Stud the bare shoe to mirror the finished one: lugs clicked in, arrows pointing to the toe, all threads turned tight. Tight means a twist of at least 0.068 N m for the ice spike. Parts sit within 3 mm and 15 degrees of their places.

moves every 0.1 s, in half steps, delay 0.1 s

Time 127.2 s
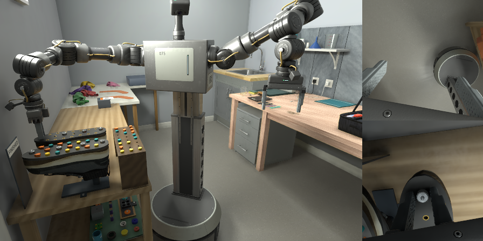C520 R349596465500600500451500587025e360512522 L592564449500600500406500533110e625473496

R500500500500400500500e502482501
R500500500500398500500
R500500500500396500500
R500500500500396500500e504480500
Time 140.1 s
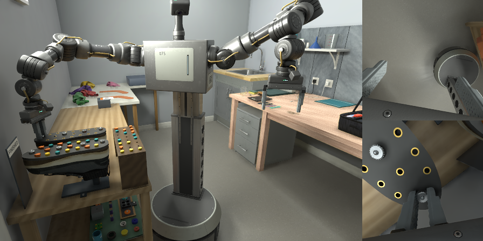C520 R349596465500600500477500403016e362507522 L592564449500600500406500533110e625473496

R500500500500604500500
R500500500500604500500e497508501
R500500500500604500500
R500500500500606500500e500500500
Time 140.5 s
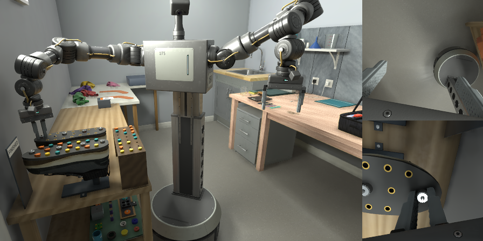C520 R349596465500600500419500442016e361510522 L592564449500600500406500533110e625473496

R500500500500606500500e499500502
R500500500500604500500e499498502
R500500500500606500500e500502500
R500500500500606500500e500500500
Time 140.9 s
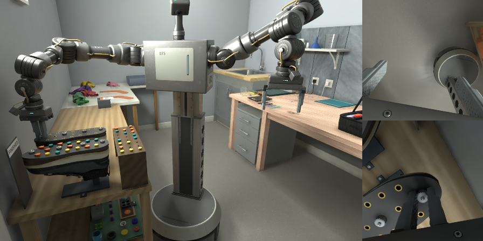C520 R349596465500600500401500510016e361510522 L592564449500600500406500533110e625473496

R500500500500606500500
R500500500500604500500e500500500
R500500500500602500500
R500500500500584500500
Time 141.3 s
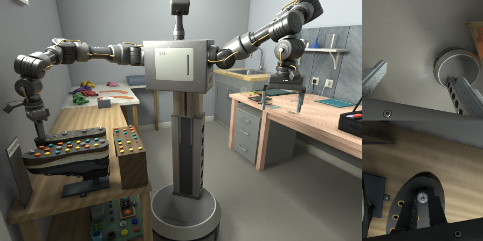C520 R349596465500600500433500574016e361511522 L592564449500600500406500533110e625473496

R500500500498562499510
R500500500500522500509
R502500501500482500500
R500500500500438500500e502484501
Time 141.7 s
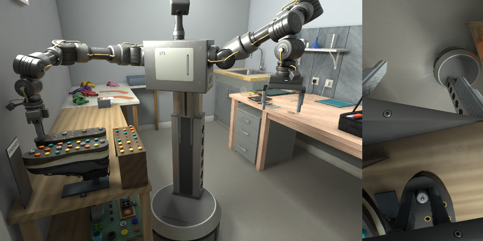C520 R349596465500600500459500591026e360512522 L592564449500600500406500533110e625473496

R500500500500404500500
R500498500500386500500
R500498500500384500500
R500500500500384500500e504478500
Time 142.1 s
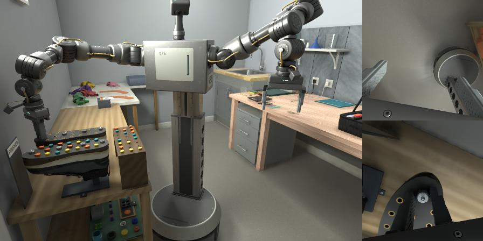C520 R349596465500600500412500547025e361509522 L592564449500600500406500533110e625473496

R500500500500388500500
R500500500500410500500
R500500500500440500482
R500500500500480500500
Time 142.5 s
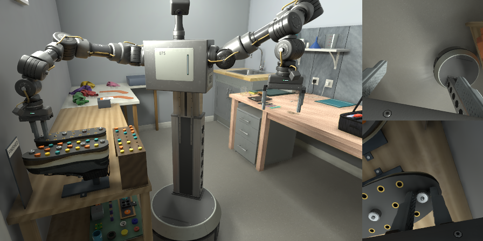C520 R349596464500600500402500479025e362505522 L592564449500600500406500533110e625473496

R499500502500516500500
R499500502500560500500
R499500502500592500500
R500500500500610500500
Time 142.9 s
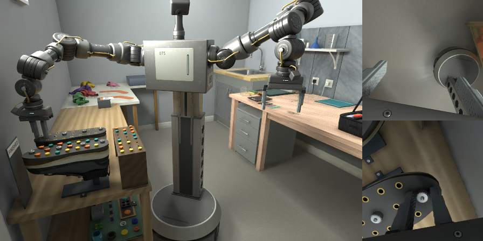C520 R349596465500600500400500500025e362506522 L592564449500600500406500533110e625473496

R500500500500612500500
R500500500500614500500e497514501
R500500500500610500500
R500500500501590498500e501506498
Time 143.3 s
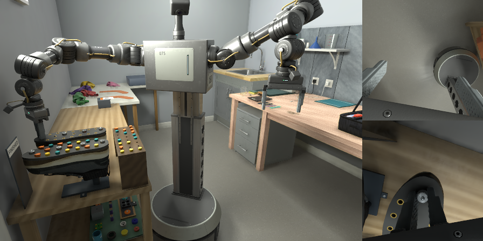C520 R349596465500600500429500570016e361510522 L592564449500600500406500533110e625473496

R500500500501564498500
R500500500500540500500
R502500501500524500500
hold
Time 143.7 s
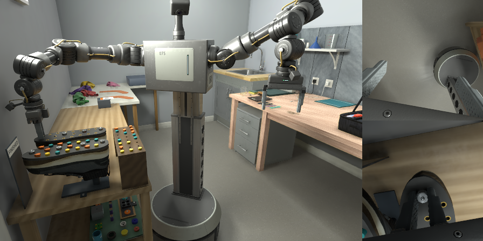C520 R349596465500600500462500593016e361512522 L592564449500600500406500533110e625473496

hold
R500500500500502500500
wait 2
R500502500500502500510
R500502500500502500508
hold
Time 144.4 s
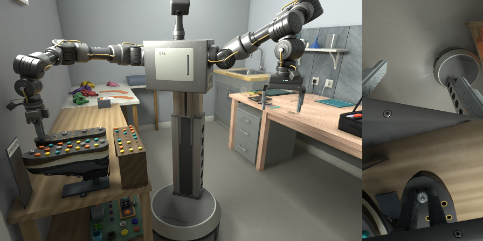C520 R349596465500600500465500594016e361512522 L592564449500600500406500533110e625473496

R500498500
R500490500
R500484500
R502476501498498499500
